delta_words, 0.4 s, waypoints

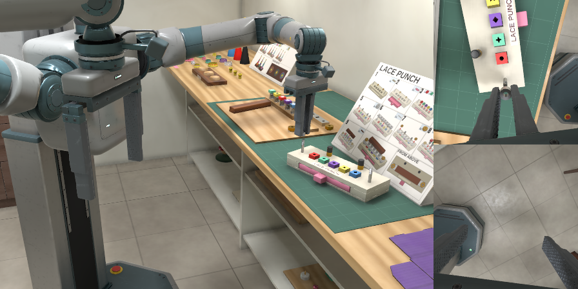R -162 311 633, 0 100 0, -35 0 -94, 128. L 250 474 1231, -1 100 1, -81 0 -59, 19. Base. Camera 1382, 0 39 92, 100 0 0

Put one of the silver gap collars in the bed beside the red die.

R right 0 tipaway 0 L right 4 down 3 near 6 tipaway 0 close 19
